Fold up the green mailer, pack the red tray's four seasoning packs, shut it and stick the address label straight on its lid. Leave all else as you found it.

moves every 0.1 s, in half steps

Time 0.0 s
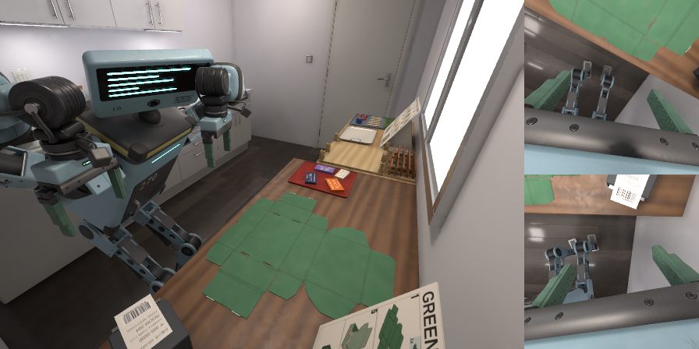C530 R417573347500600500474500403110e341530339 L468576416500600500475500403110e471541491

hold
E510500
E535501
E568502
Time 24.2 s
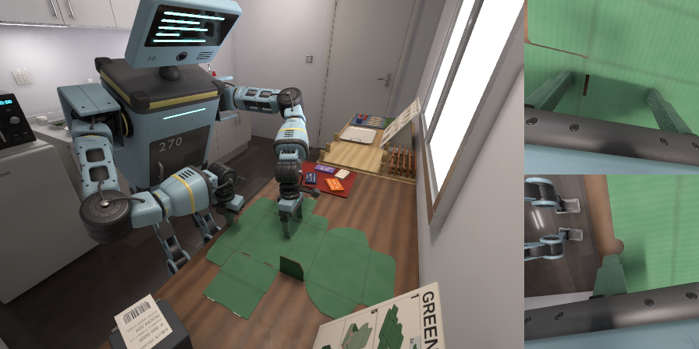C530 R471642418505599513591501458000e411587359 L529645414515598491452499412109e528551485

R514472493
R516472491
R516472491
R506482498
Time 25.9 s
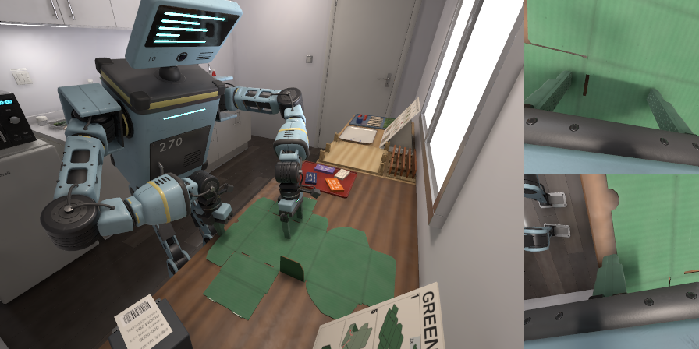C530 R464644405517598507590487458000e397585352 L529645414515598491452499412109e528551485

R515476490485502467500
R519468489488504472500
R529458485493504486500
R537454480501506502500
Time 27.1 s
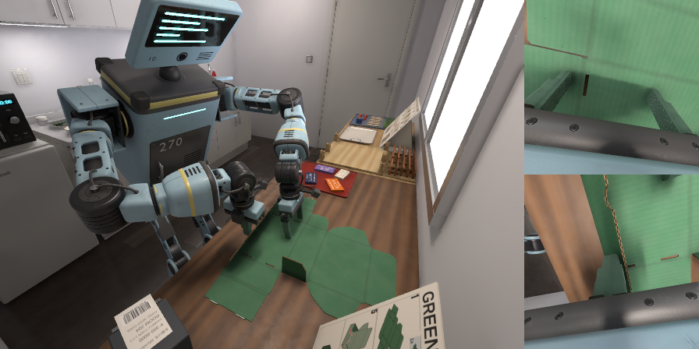C530 R489630392507599512587501451000e414576356 L529645414516598491453499412109e528551485

R524520486
R513514491
hold
R498504497
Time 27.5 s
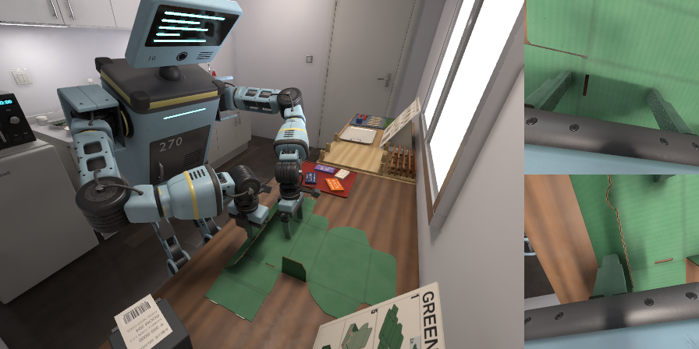C530 R491632391507599512587500450000e415577358 L529645414516598491453499412109e527551485

R468500500498500497500
R437498500493502493500
R421510491484502484500
R422524481475502474500
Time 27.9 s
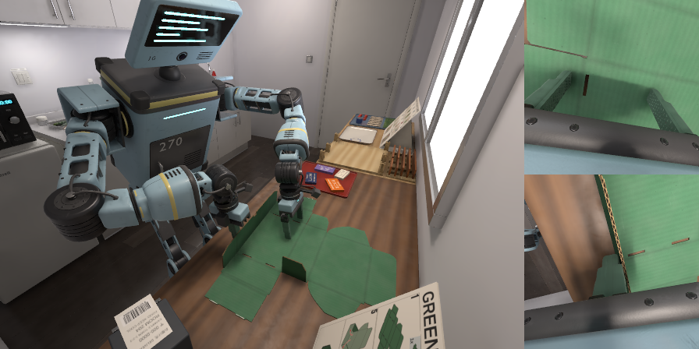C530 R477633389516599502586487450000e404578352 L529645414516598491453499412109e527551485

R431536467468504464500
R445540455465504459500
R464536452466502461500
R484530455470502467500
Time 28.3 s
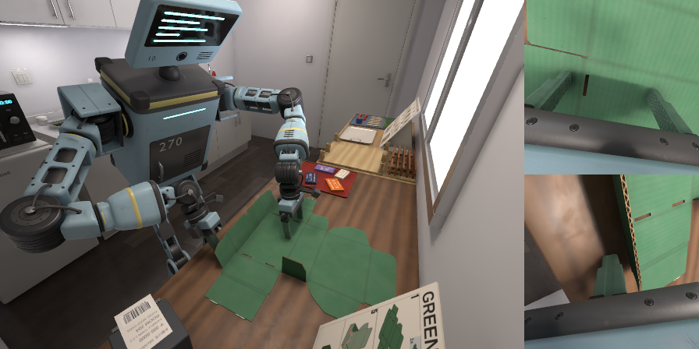C530 R466641380544587477575451456000e383582348 L529645414516598491453499412109e528551485

R498518472482502481500
R502506489
R502502496499500498500
hold
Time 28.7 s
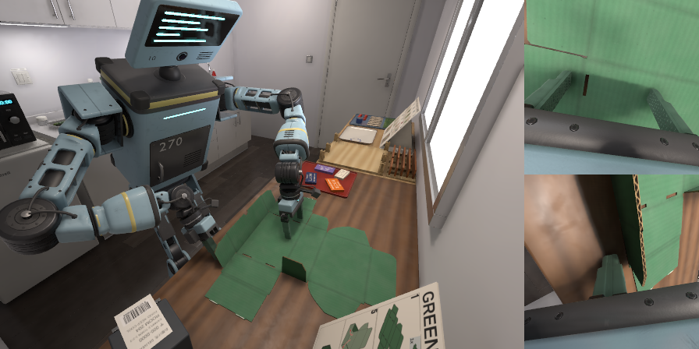C530 R466643378549583472572444459000e378584349 L529645414516598491453499412109e527551485

hold
R531490479528532484500e496498498
R559478462556562469500
R555478470556562476500
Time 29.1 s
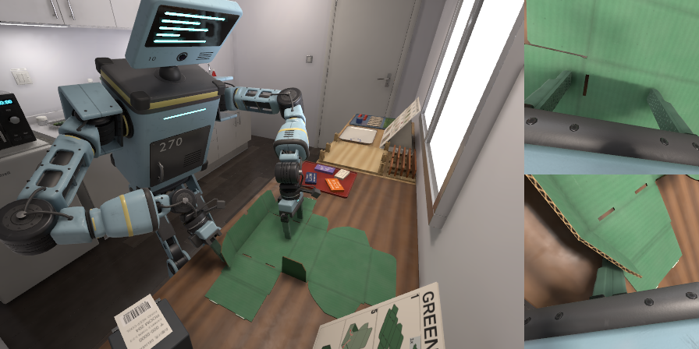C530 R473640373553582479547450427000e377585349 L529645414516598491453499412109e528551485

R540484487547550487500
R535488498542542491500
R534490501543544495500
R543488514552556501500
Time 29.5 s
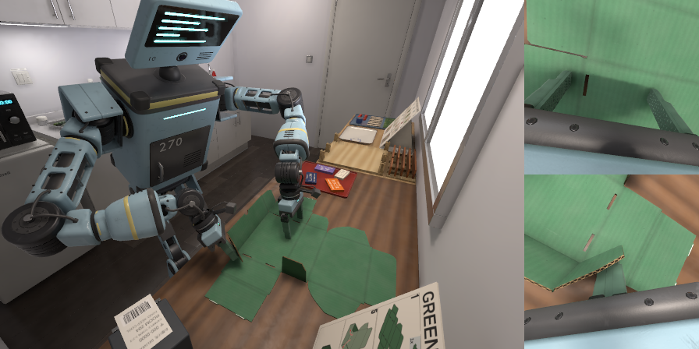C530 R481636373552585488513478403000e380588350 L529645414516598491453499412109e528551485

R550488531558568506500e564520519
R546492546555578513500e577522527
R536500556544576518500e580526535
R519510562522550521500
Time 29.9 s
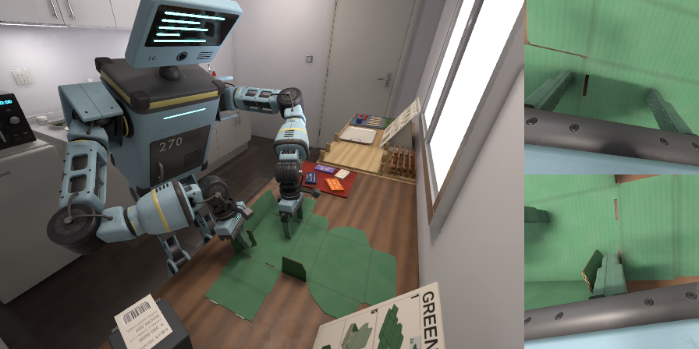C530 R489635384538592495460512409000e396593356 L529645414516598491453499412109e527551485

R502516564500522522500
R491518550491508518500
R484518537492504513500
R489512520495502506500
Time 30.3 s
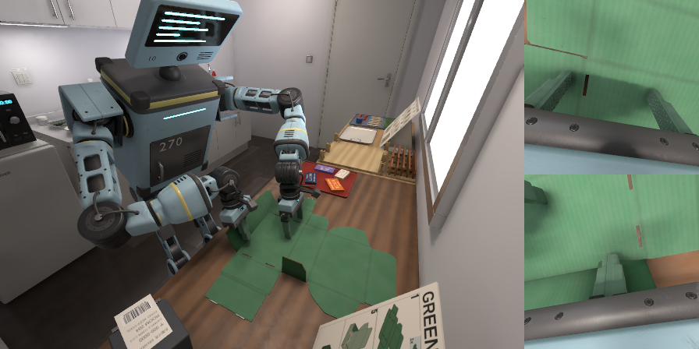C530 R487638395527596488453502412000e407596362 L529645414516598491453499412109e527551485

R498504504
R509490482505496497500
R514476464509494489500
R502458450509494482500
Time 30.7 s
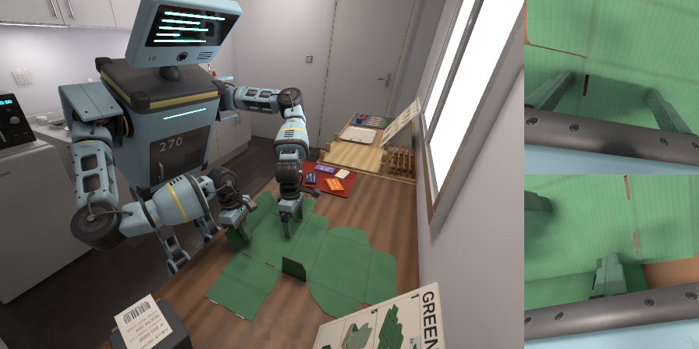C530 R488634390532594493456508411000e404595360 L529645414516598491453499412109e527551485

R488442440508496483500
R483428446500502514500e501446470
R485422460493506543540
R495450482487506523540
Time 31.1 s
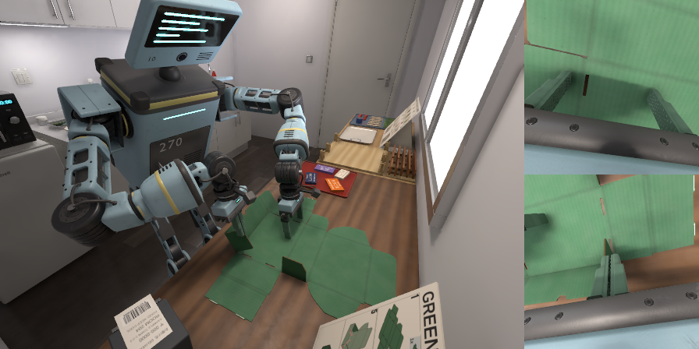C530 R484618380521597491453502412009e404585354 L529645414516598491453499412109e528551485

R500492500484504487540
R499514506481502469540
R502518506482500466540
R503540505489498476540
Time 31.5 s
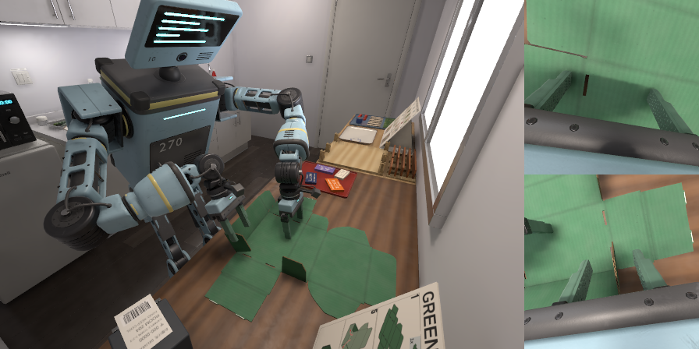C530 R484621382541589478453500412066e399587354 L529645414516598491453499412109e528551485

R506564501495500489540
R503576498497500495537
R503572498e485526510
R502546499
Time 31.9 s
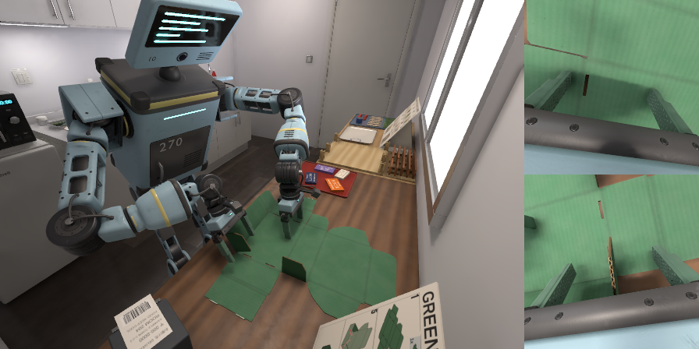C530 R484637381543587476453499412110e395594356 L529645414516598491453499412109e528551485

hold
hold
hold
R521508488
R539514478500502500500
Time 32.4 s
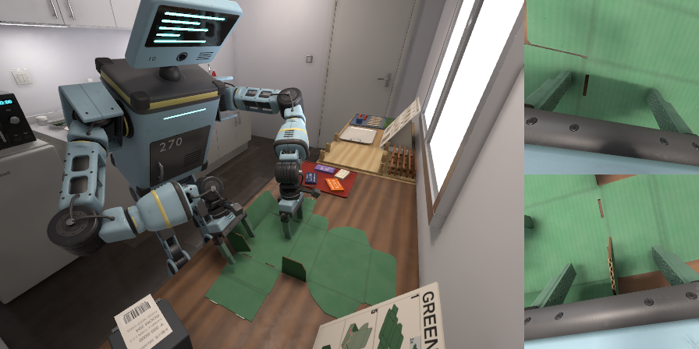C530 R486637381544587476453500412110e395595357 L529645414516598491453499412109e528551485

R545512477
R542510476501500502500
R539512478503500505500
R535518481506500508500
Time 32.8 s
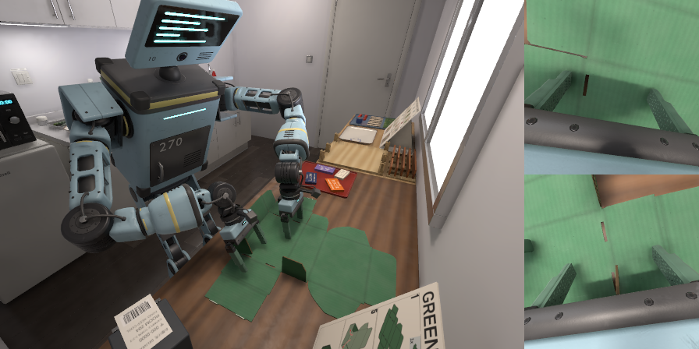C530 R495639376542588477452500412110e402594359 L529645414516598491453499412109e528551485

R528522484506500513500
R520522486506500513500
R512526492501500509500
R505530497498500504500e509502506
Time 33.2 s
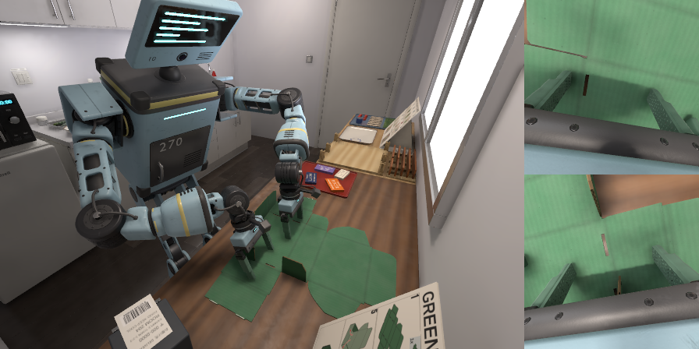C530 R500643373535592480452499412109e408594361 L529645414516598491453499412109e528551485

R500528500
R499528498497500502500
hold
hold
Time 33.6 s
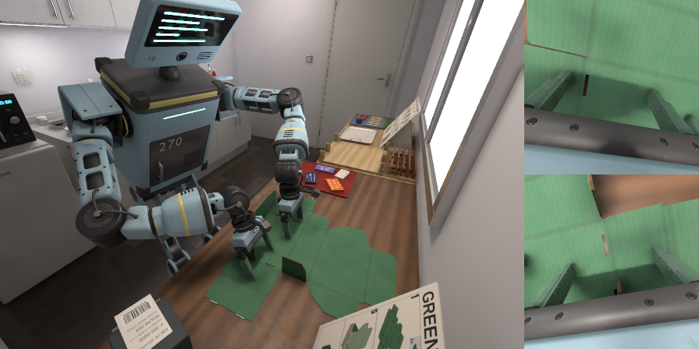C530 R500643373535592481452500412109e408593361 L529645414516598491453499412109e527551485

L497492514504500499460
R500528500 L492456527503498501460
L483426546500498500460
L467420571501500497460e516428562
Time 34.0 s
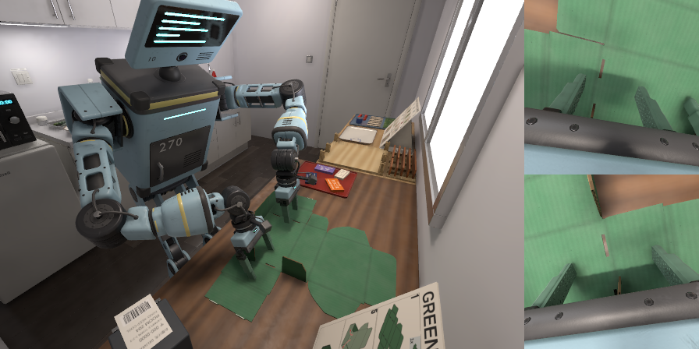C530 R500643373535592481452500412109e408593361 L525634422516598491454499411064e530545491

L458426584501500497460e513426571
L457432585501500497460e509436574
Re502508506 L449446588502500499460e504452570
L442464586500500500472e501466558
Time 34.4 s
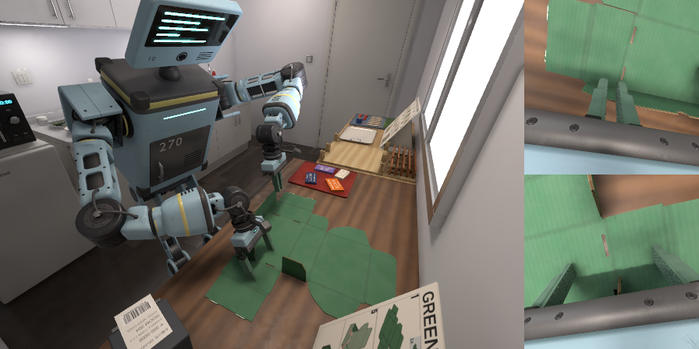C530 R500643373535592481453500412109e408593361 L514619441519598490454500411006e532531507

L440498575
L445532562
Re500510507 L472562534e512548497
L500580507e515572490
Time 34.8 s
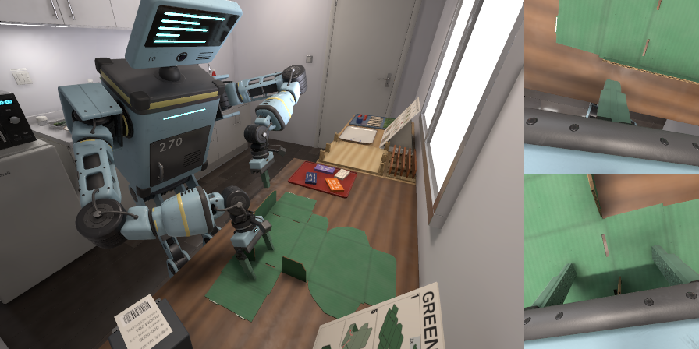C530 R500643373535592481453500412109e408593361 L505628452518598490454500411000e534534512

L513588494e511576485
L514580493500500500500e509578496
L508550494e506556501
hold
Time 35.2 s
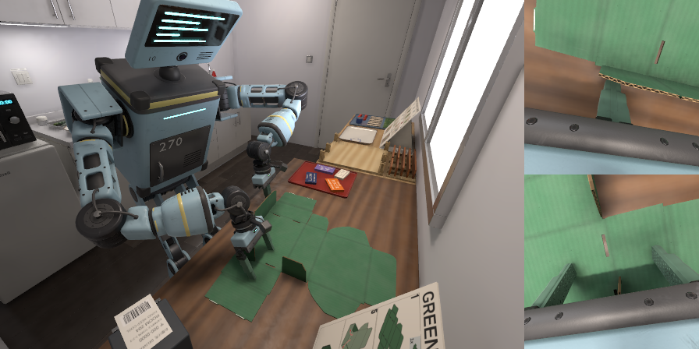C530 R500643373535592481453500412109e408593361 L507642451519598490454500411000e536549510

hold
hold
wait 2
L503504498
L505504497
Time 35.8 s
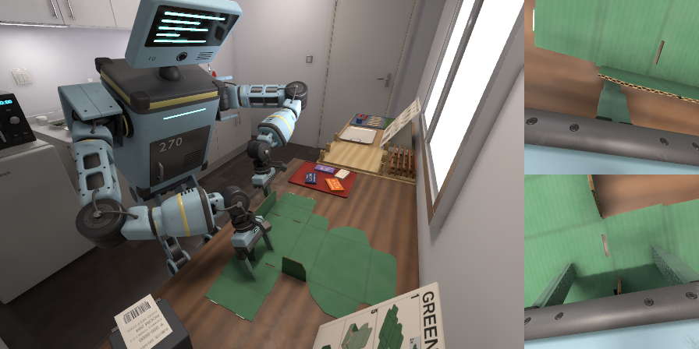C530 R500643373535592481453500412109e408593361 L507641451519598490454500411000e536549510

hold
hold
hold
L527500486496500505500
L551500472490502510500
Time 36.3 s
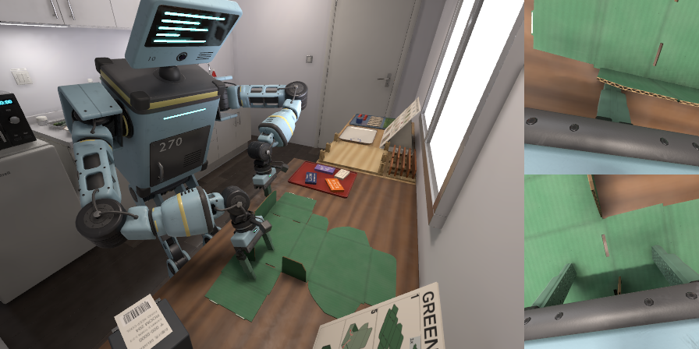C530 R500643373535592481453500412109e408593361 L509641450517598489454498411000e536549512

L557500459487502516500
L547500448490502521500
L531500435497502524500e498504479
L513500428503502525500e494506453
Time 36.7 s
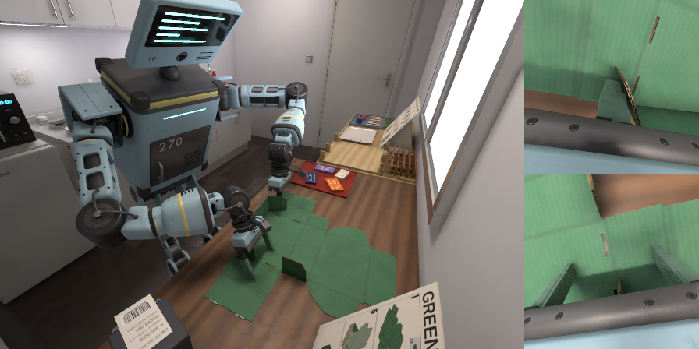C530 R500643373535592481453500412109e408593361 L519641439503598483454486412000e536551514

L492500428507500524500e490512436
L473502439514500520500
L457502452519500514500
L448502463523502509500
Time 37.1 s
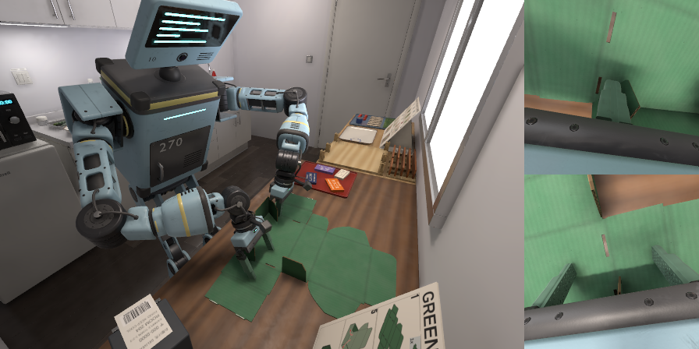C530 R500643373535592481453500412109e408593361 L513641426488599492456488411000e533554498

L451504478519502504500
L460502491514502500500
L480504499509500499500
L499502498502500499500
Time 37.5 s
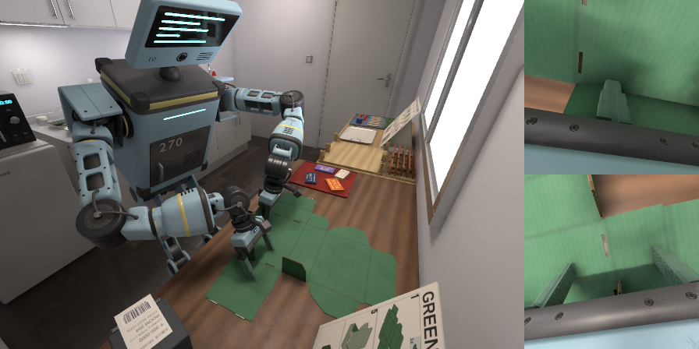C530 R500643373535592481453500412109e408593361 L504641423487599504455498411000e529554488

L522496500493500500500
L542488505485498503500e517488542
L554472519480498499500
L561460529479498490500
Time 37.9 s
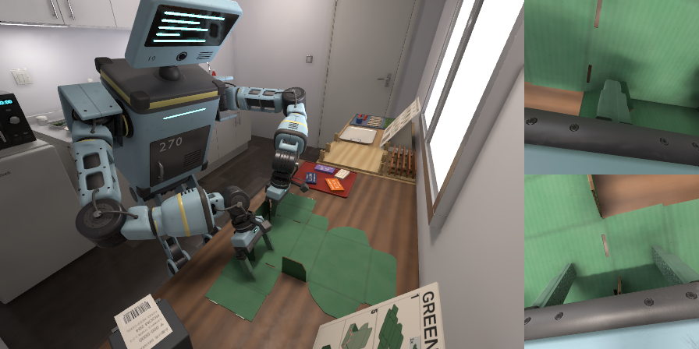C530 R500643373535592481453500412109e408593361 L512637425487599494455489411000e533551497

L568480519490498471500
L579504502503500454500
L588514498507500464500
L601516509504498481500e501500502
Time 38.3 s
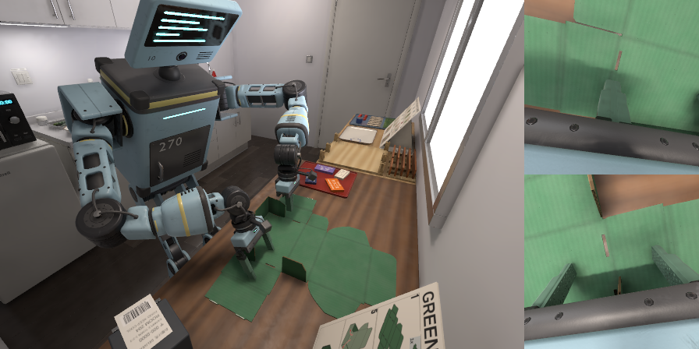C530 R500643373535592481453500412109e408593361 L528636427512599491454498411000e533547500

L607518521e506506520
L606516527
L595520525
L577530520
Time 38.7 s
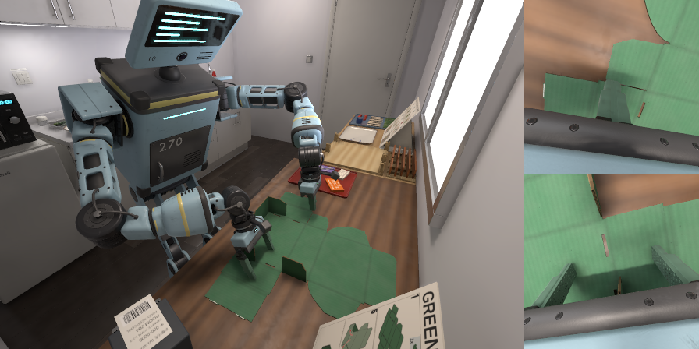C530 R500643373535592481453500412109e408593361 L551639433515599492455500411000e535550505

L546536510
L519538504
L504526499
hold
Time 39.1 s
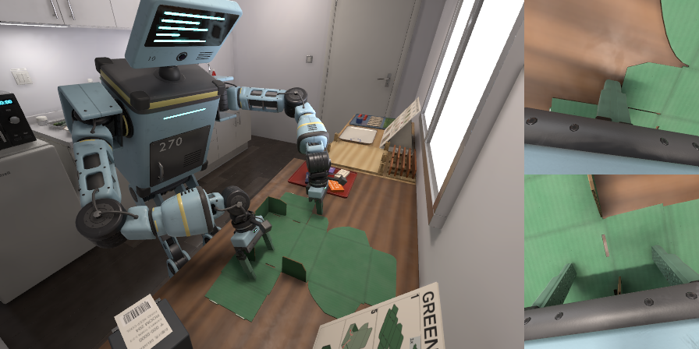C530 R500643373535592481453500412109e408593361 L557645435515598492455500411000e535555505

hold
L499506488
L495504479500502500500
L496504481
